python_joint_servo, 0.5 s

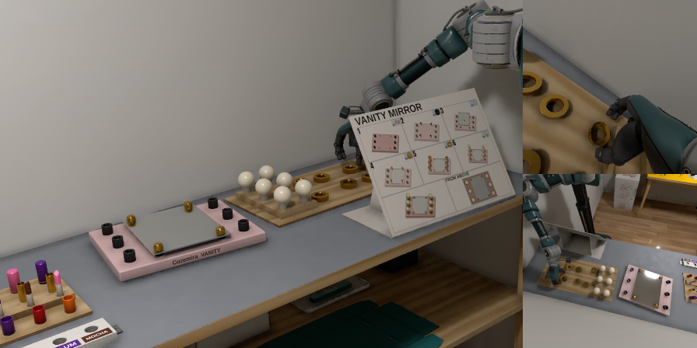R joints 90 137 -127 87 45 -32 76, -24 -731 50, 0 0 -100, -3 -100 0, 61, tips 15 9 125, 23 85 126, 7 84 126, -10 40 66, -22 39 59. Torso joints 748. Base. Camera 1253 727 677, -52 -79 -32, -82 57 -7
arm.servo_j([1.567, 2.395, -2.211, 1.510, 0.792, -0.559, 1.335])
arm.gripper.move(0.061)
arm.move_thumb(0.015, 0.009, 0.125)
arm.move_index(0.023, 0.085, 0.126)
arm.move_middle(0.007, 0.084, 0.126)
arm.move_ring(-0.010, 0.040, 0.066)
arm.move_little(-0.022, 0.039, 0.059)
torso.move(0.748)
base.move(0.000, 0.000, 0.000)

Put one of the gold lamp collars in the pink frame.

arm.servo_j([1.654, 2.383, -2.287, 1.458, 0.731, -0.542, 1.360])
arm.move_index(0.023, 0.084, 0.126)
arm.move_middle(0.007, 0.085, 0.126)
arm.move_ring(-0.010, 0.040, 0.065)
arm.move_little(-0.021, 0.039, 0.059)
